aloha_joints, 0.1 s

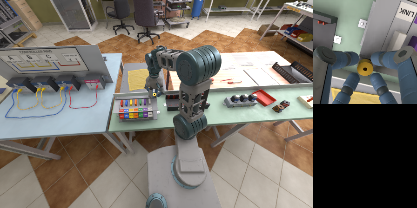R joints 6 -30 5 116 0 59 -36, 521 115 166, 0 0 -100, 50 87 0, 34, tips 0 -26 157, 27 0 157, 0 26 157, -26 0 157. Torso joints 576. Base. Camera 13 155 739, 59 -6 -81, -10 -99 0
[0.101, -0.521, 0.095, 2.022, 0.002, 1.025, -0.633, 0.21, 0.000, -0.026, 0.157, 0.027, 0.000, 0.157, 0.000, 0.026, 0.157, -0.026, 0.000, 0.157, 0.576, 0.000, 0.000, 0.000]

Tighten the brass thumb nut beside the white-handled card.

[0.162, -0.608, 0.113, 2.000, 0.002, 1.029, -1.086, 0.21, 0.000, -0.026, 0.157, 0.026, 0.000, 0.157, 0.000, 0.026, 0.157, -0.026, 0.000, 0.157, 0.576, 0.000, 0.000, 0.000]
